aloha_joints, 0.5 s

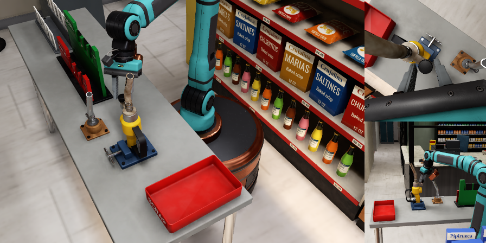R joints -46 -12 105 7 68 159, 418 411 1036, 14 31 -94, 91 -41 0, 37. Camera 415 1374 1789, -14 -72 -68, -98 20 -1
[-0.810, -0.211, 1.834, 0.122, 1.185, 2.771, 0.34]

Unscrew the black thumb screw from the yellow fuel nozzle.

[-0.748, -0.176, 1.803, 0.276, 1.290, 2.226, 0.15]
